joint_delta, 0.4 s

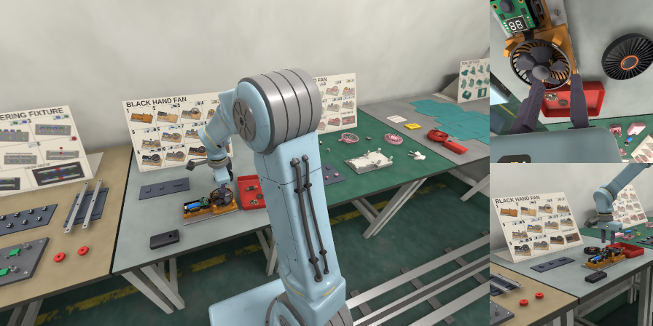R joints -14 21 -3 111 -14 56 86, 496 92 82, 0 0 -100, 100 0 0, 36. Torso joints 389. Base. Camera 19 158 584, 71 -24 -66, -32 -95 0

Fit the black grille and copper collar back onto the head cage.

R542612493336489563431500 B500500500
